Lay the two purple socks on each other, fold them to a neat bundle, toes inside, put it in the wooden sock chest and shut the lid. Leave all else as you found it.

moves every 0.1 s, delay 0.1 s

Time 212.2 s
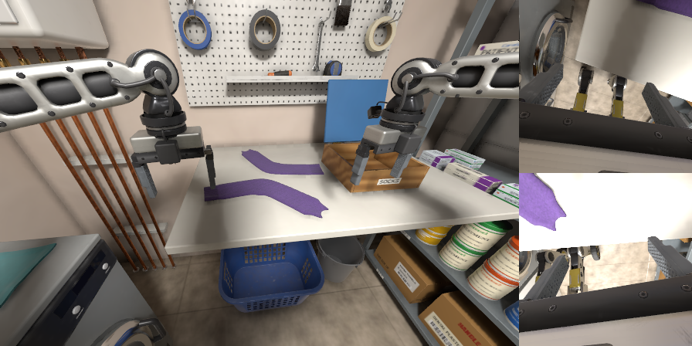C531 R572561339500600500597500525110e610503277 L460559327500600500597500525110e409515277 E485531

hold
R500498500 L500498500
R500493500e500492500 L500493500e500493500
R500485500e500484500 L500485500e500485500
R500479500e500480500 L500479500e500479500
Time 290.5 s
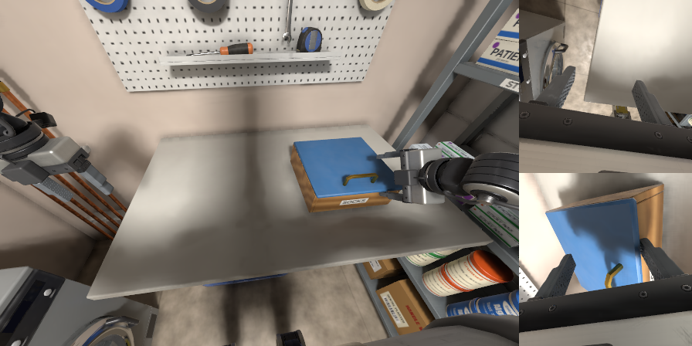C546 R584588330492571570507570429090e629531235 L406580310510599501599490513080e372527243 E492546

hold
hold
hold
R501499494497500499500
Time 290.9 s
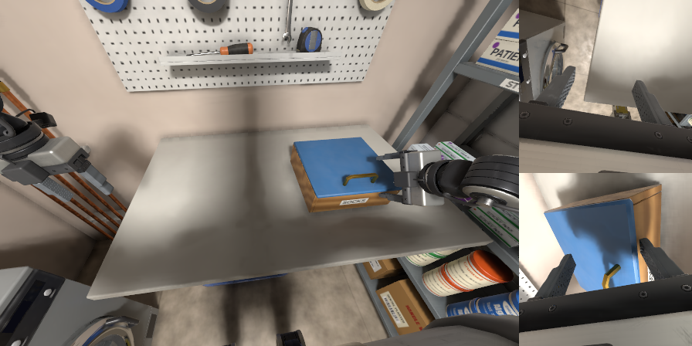C546 R584589330492571570507570429089e629531235 L406580310510599501599490513080e372527243 E492546

R501497488494500498500
R501488489489500498500
R501478494484500498500
R500468499481500498500
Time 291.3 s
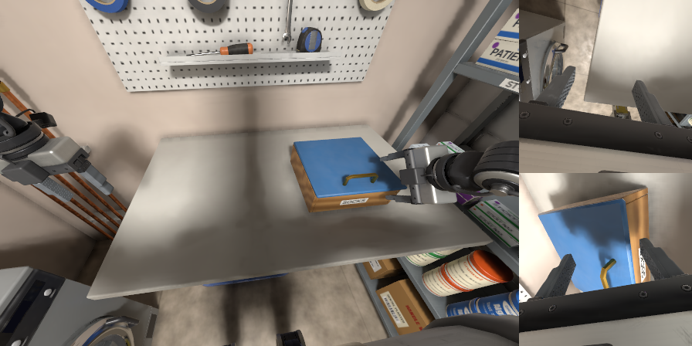C546 R585585326494579561508561421089e629530234 L406580310510599501599490513080e372527243 E492546

R499462502481500498500
R498459507483499498500
R498461512485499498500
R498471511489500499500
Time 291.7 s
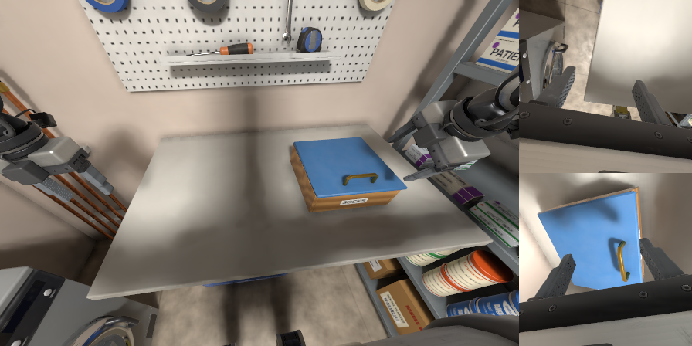C546 R584569328496593538511538408089e629531247 L406580310510599501599490513080e372527243 E492546

R498482508493500499500
R499491504
hold
hold
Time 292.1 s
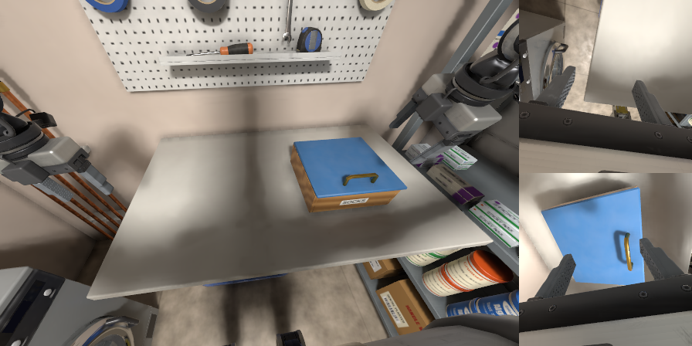C546 R584562330497596529511529405089e626531259 L406580310510599501599490513080e372527243 E492546

hold
hold
hold
hold
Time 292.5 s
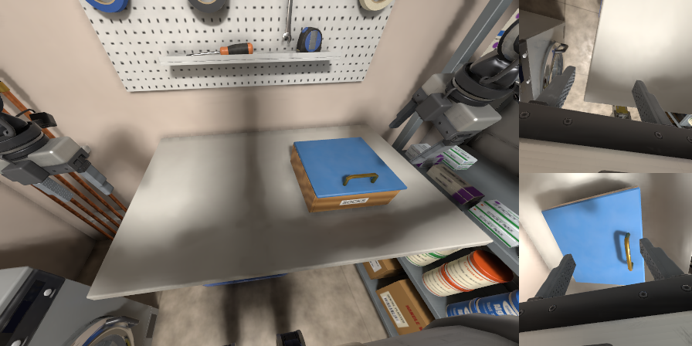C546 R584562331497596529511529405089e626531259 L406580310510599501599490513080e372527243 E492546

hold
hold
hold
hold
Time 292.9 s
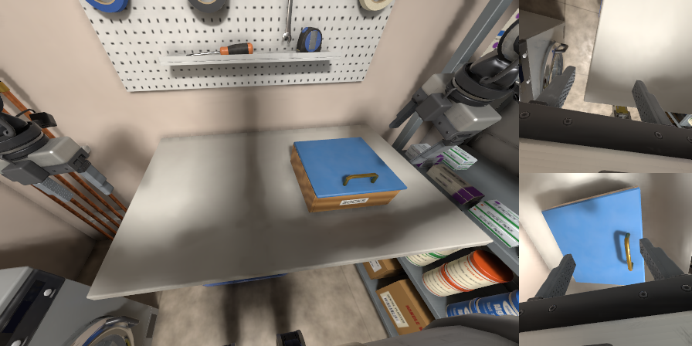C546 R584562331497596529511529405089e626531259 L406580310510599501599490513080e372527243 E492546

done
